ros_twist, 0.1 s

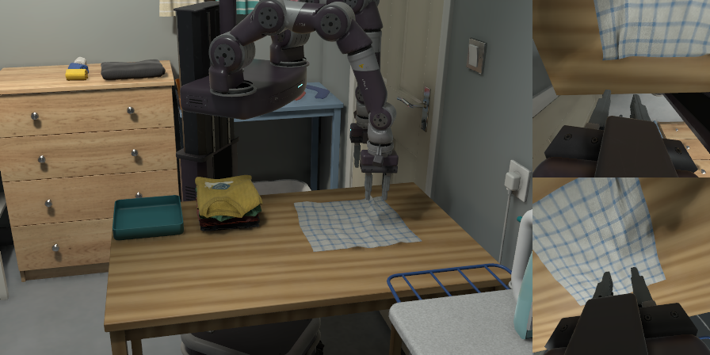R 475 -139 97, -1 0 -100, 91 42 -1, 35. L 371 76 98, -1 0 -100, -90 -43 1, 37. Base. Camera 907 -1661 792, -42 82 -38, 89 45 -1

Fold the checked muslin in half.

right_twist: {linear: {x: 0.185, y: -0.028, z: -0.049}, angular: {x: -0.01, y: 0.00, z: 0.27}}
right_gripper: {position: 0.035}
left_twist: {linear: {x: 0.099, y: -0.053, z: -0.050}, angular: {x: 0.01, y: 0.03, z: 0.32}}
left_gripper: {position: 0.037}
cmd_vel: {linear: {x: 0.000, y: 0.000}, angular: {z: 0.00}}
